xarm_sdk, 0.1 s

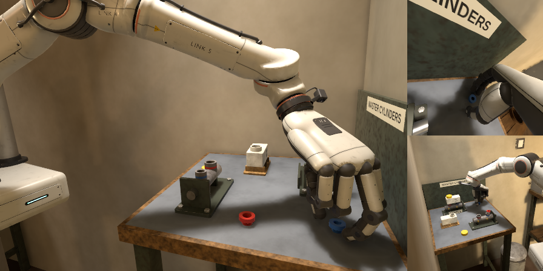R 777 320 26, 0 0 -100, 84 -54 0, 44, tips 21 34 177, 33 99 178, 9 99 178, -14 57 94, -31 56 85. Base. Camera 795 -132 277, -52 83 -22, 85 52 -6
arm.set_servo_cartesian([776.7, 319.7, 25.5, -180.0, 0.2, 57.3])
arm.set_gripper_position(277)
arm.move_thumb(21.1, 33.5, 176.6)
arm.move_index(33.3, 99.2, 178.3)
arm.move_middle(8.6, 99.3, 178.1)
arm.move_ring(-14.3, 57.2, 93.8)
arm.move_little(-30.5, 55.6, 84.7)
base.move(0.0, 0.0, 0.0)

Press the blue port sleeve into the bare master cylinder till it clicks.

arm.set_servo_cartesian([776.7, 319.1, 24.2, -180.0, 0.2, 57.3])
arm.set_gripper_position(280)
arm.move_thumb(21.2, 33.2, 176.7)
arm.move_index(33.7, 99.4, 178.5)
arm.move_middle(8.5, 99.5, 178.2)
arm.move_ring(-14.3, 57.3, 93.9)
arm.move_little(-30.3, 55.7, 84.0)
base.move(-0.1, 0.0, 0.0)
